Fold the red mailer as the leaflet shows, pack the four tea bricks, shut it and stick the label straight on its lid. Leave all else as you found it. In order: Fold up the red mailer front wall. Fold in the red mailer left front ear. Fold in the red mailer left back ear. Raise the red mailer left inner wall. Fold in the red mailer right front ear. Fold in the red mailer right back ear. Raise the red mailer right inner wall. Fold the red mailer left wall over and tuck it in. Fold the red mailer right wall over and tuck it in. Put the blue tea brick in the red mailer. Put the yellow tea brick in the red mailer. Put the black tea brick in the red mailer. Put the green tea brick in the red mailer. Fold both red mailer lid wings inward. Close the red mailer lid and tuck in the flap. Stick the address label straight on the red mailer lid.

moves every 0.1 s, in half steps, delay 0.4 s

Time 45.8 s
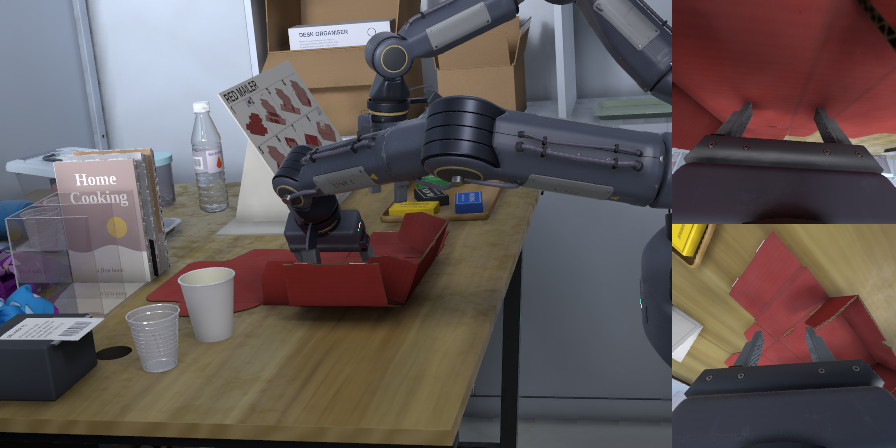C516 R510616698490599504556509418060e589532708 L489638670516581556404500528090e533572582

R455514517495538497500
R456520510493536497500
R456524508493536497500
R464532507495536497500
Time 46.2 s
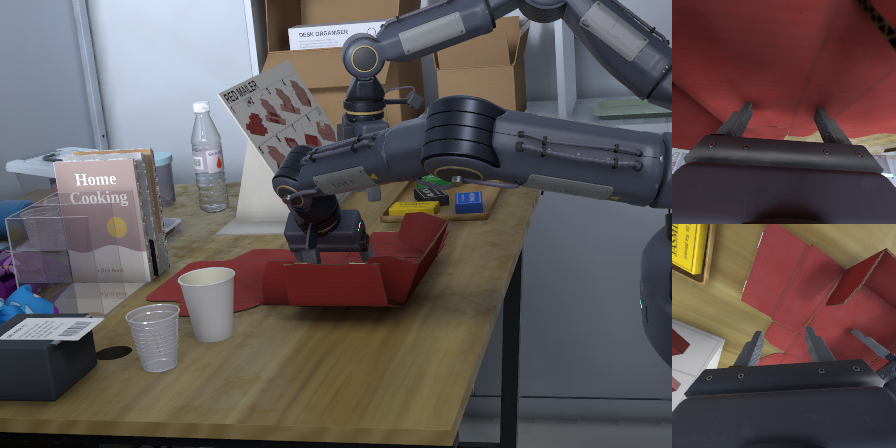C516 R501617706494600501527503404060e582539708 L489638670516581556404500528090e533572582

R471540504495538497500
R486546502495538497500
R496546498495534497500
R501528498496520498500
